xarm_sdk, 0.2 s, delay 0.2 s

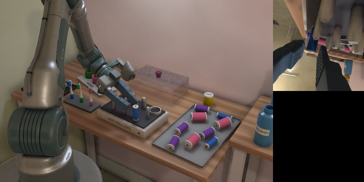R 470 38 108, 0 -87 -50, 100 -2 4, 28. Base. Camera -367 -624 780, 68 53 -51, 60 -80 -2
arm.set_servo_cartesian([470.4, 37.5, 108.3, 175.6, 59.9, 85.0])
arm.set_gripper_position(264)
base.move(0.0, 0.0, 0.0)

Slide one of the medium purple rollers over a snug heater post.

arm.set_servo_cartesian([497.7, -3.1, 158.0, 181.7, 54.3, 100.1])
arm.set_gripper_position(425)
base.move(0.0, 0.1, 0.0)
